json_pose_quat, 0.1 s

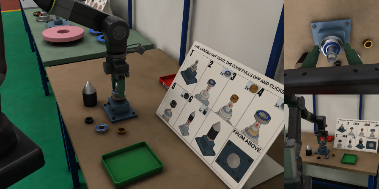R 444 -228 97, 0 0 -100, -39 -92 0, 57. Base. Camera -135 -875 595, 63 58 -51, 68 -74 0
{"arm": {"position": [0.444, -0.228, 0.097], "rotation": [0.000, 0.980, -0.198, 0.000], "gripper": 0.057}, "base": [0.000, 0.000, 0.000]}

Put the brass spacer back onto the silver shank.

{"arm": {"position": [0.444, -0.228, 0.105], "rotation": [0.001, 0.980, -0.199, 0.000]}, "base": [0.000, 0.000, -0.001]}
